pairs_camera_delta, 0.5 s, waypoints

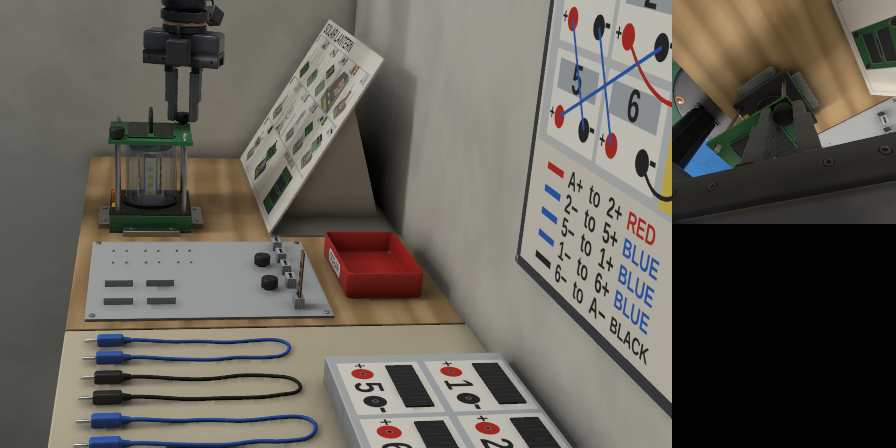R -228 -166 1494, -7 95 32, 99 9 -7, 21. Base. Camera 1283, 7 -95 -31

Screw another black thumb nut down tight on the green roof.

position x=+0 y=+0 z=+0 rotation rx=-4.7 ry=+63.2 rz=+20.9 grip=-6 | base forward=+0 left=+0 turn_left=+0.0
